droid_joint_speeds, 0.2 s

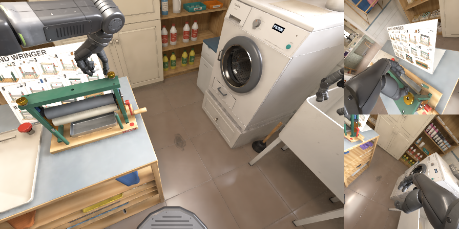R joints 96 98 -69 121 100 -76 5, 335 -396 1162, 0 0 -100, 94 34 0, 33, tips 15 23 125, 24 70 126, 6 71 126, -10 40 66, -21 39 60. L joints 110 27 -113 74 81 -104 124, 560 274 1095, -1 0 -100, -10 -99 0, 38, tips 16 -22 123, 24 -75 125, 6 -75 125, -10 -40 66, -21 -39 59. Torso joints 351. Base. Head 0 50. Camera 71 0 1438, 64 0 -77, 0 -100 0

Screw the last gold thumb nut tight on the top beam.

[0.00, 0.00, 0.00, 0.00, 0.00, 0.00, 0.00, 0.65, 0.000, 0.000, 0.000, 0.000, 0.000, 0.000, 0.000, 0.000, 0.000, 0.000, 0.000, 0.000, 0.000, 0.000, 0.000, -0.02, -0.08, 0.01, -0.10, 0.00, 0.00, -0.02, 0.47, 0.000, 0.005, 0.001, 0.000, 0.000, 0.000, 0.000, 0.000, 0.000, 0.000, 0.000, 0.000, 0.000, 0.000, 0.000, 0.000, 0.000, 0.000, 0.00, 0.00, 0.00]
